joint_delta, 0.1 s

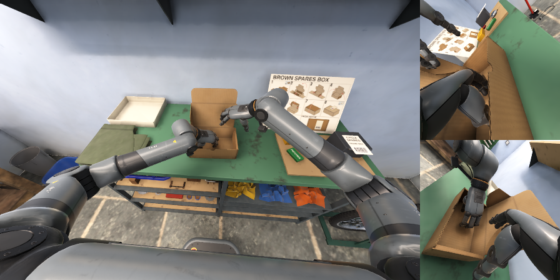R joints 38 44 -36 109 63 -62 -24, 599 -73 154, 27 0 -96, 30 95 9, 96, tips 17 -13 122, 29 106 123, 6 107 125, -18 108 121. L joints 35 43 -55 104 46 -47 -11, 573 52 21, 25 7 -97, -38 93 -3, 52, tips 17 -13 124, 27 -81 125, 6 -81 124, -16 -82 121. Torso joints 717. Base. Head 4 50. Camera 121 7 608, 64 4 -76, 7 -100 0

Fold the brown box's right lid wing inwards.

R504496499488505501494500t500500500i500500500m500500500r500501500 L506485486474497494497506t500500500i501488500m500500500r500500500 T499 B500500500
